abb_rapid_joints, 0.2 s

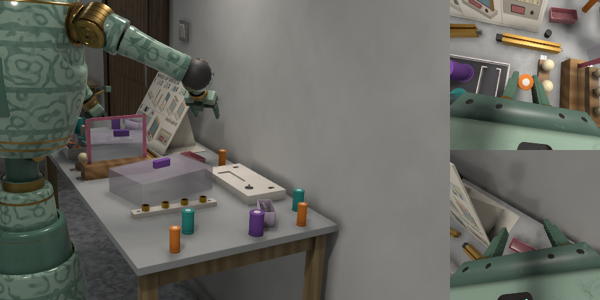R joints 38 61 -49 96 52 -53 -126, 563 -397 179, 67 0 -74, 1 -100 1, 73. L joints 79 10 -118 98 44 -52 -95, 421 -73 111, 38 -43 -82, -75 -67 1, 27. Torso joints 382. Base. Camera -1317 -1070 634, 91 29 -28, 31 -95 3
T_ROB_R: MoveAbsJ [38.0,61.2,-49.3,96.3,52.2,-52.8,-126.4], vmax, fine, tool0;
T_ROB_R: g_MoveTo 73.2;
T_ROB_L: MoveAbsJ [78.6,10.0,-117.9,97.5,43.9,-52.0,-94.5], vmax, fine, tool0;
T_ROB_L: g_MoveTo 26.6;
Set_torso [382.5];
Set_base [0.0,0.0,0.0];

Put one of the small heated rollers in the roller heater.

T_ROB_R: MoveAbsJ [38.0,61.1,-49.3,96.4,52.2,-52.9,-126.3], vmax, fine, tool0;
T_ROB_L: MoveAbsJ [82.5,16.4,-116.9,103.8,46.6,-55.4,-91.3], vmax, fine, tool0;
T_ROB_L: g_MoveTo 19.6;
